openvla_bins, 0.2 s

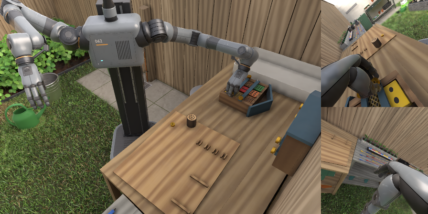R -487 -48 955, 6 73 68, 37 62 -70, 96, tips 17 -13 122, 29 106 123, 6 107 125, -18 107 121. L 401 -84 1297, 5 73 68, 66 -54 52, 15, tips 17 -30 124, 25 -61 124, 6 -63 124, -13 -42 57. Base. Camera 946, -5 -73 -68

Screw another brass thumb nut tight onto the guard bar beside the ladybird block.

128 128 128 128 128 128 255 128 128 128 128 128 128 128 128 128 128 128 128 129 127 129 131 185 181 1 128 128 128 128 128 128 128 128 128 128 128 128 128 128 128
